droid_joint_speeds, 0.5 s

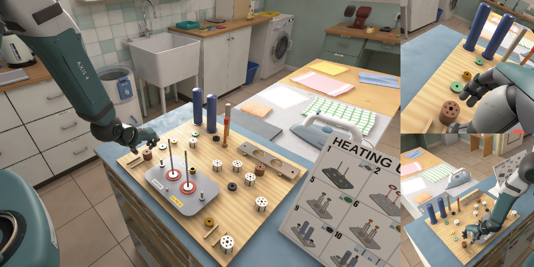R joints -21 29 139 -29 31, 468 188 81, 2 34 -94, 100 -6 0, 37, tips 15 21 124, 24 73 125, 7 73 125. Torso joints 709. Base. Camera 204 -392 592, 55 58 -60, 72 -69 -2

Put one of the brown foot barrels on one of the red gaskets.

[-0.03, 0.31, -0.21, -0.10, 0.00, 0.60, 0.000, 0.000, 0.000, 0.000, 0.000, 0.000, 0.000, 0.000, 0.000, 0.000, 0.000, 0.000, 0.000]
